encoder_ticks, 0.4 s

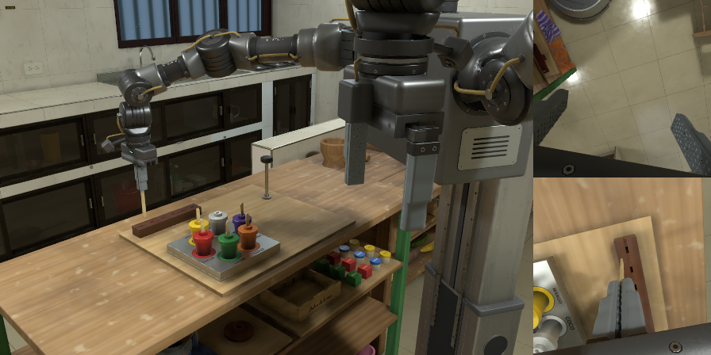R joints 88 41 -118 49 -66 17 -108, 600 -524 167, 0 -1 -100, 51 -86 1, 2. L joints -11 136 19 124 -63 37 145, 382 423 490, 0 0 -100, 0 100 0, 110. Torso joints 933. Base. Camera 618 836 677, -26 -90 -35, -96 27 0
3046,2510,702,2601,1302,2243,816,2,1921,3592,2261,3458,1330,2471,3703,110,933,0,0,2048

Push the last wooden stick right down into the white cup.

3127,2683,743,3038,1251,2089,1037,0,1923,3595,2258,3456,1332,2473,3702,110,932,0,0,2048
